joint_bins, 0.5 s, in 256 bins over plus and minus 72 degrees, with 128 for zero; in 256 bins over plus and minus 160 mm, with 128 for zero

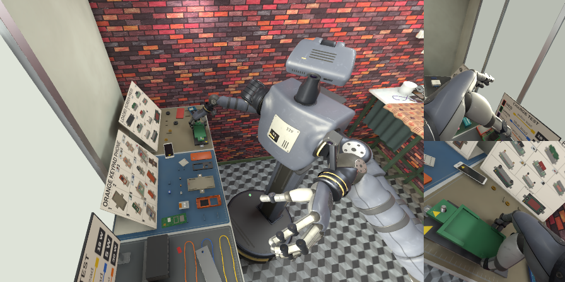R joints -45 14 60 113 59 -59 -21, 176 -569 886, 3 2 -100, 91 -42 2, 68, tips 15 4 125, 23 87 125, 6 87 125, -10 43 56, -22 42 51. L joints 73 68 -33 143 -142 88 -60, 483 245 1409, 80 -46 -38, -58 -73 -35, 96, tips 15 12 123, 21 -106 124, 4 -106 125, -13 -107 122, -28 -104 102. Torso joints 799. Base. Camera 678 314 1805, -39 -57 -72, -83 56 1

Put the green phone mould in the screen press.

128 128 128 128 128 128 128 142 128 128 128 128 128 128 128 128 128 128 128 128 128 128 128 128 128 128 128 128 128 128 255 128 128 128 128 128 128 128 128 128 128 128 128 128 128 128 128 128 128 128
